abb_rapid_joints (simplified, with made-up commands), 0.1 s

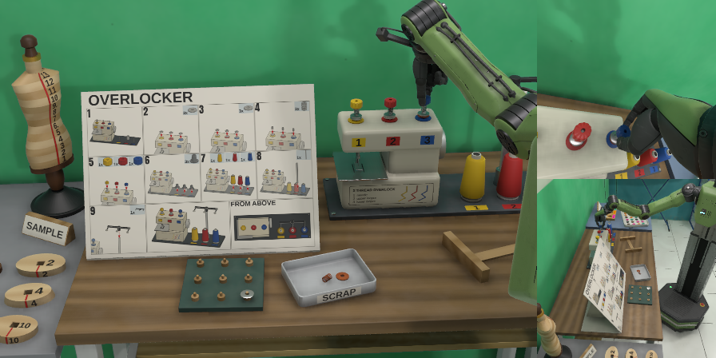R joints 45 43 72 -102 53, 542 -582 248, 0 0 -100, 17 -99 0, 10, tips 16 29 124, 16 64 125, 6 44 71, -10 40 62. Torso joints 770. Base. Camera -72 757 856, 54 -69 -48, -80 -60 -3
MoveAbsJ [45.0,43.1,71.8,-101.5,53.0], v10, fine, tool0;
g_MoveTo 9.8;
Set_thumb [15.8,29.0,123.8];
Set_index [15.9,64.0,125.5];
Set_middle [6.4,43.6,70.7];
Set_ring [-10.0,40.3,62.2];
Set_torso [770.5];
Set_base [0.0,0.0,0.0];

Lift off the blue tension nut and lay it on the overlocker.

MoveAbsJ [45.4,43.3,72.2,-102.1,52.6], v30, fine, tool0;
g_MoveTo 0.0;
Set_thumb [16.3,38.8,121.3];
Set_index [16.9,53.0,122.5];
Set_middle [6.4,43.6,67.7];
Set_ring [-10.0,40.3,59.4];
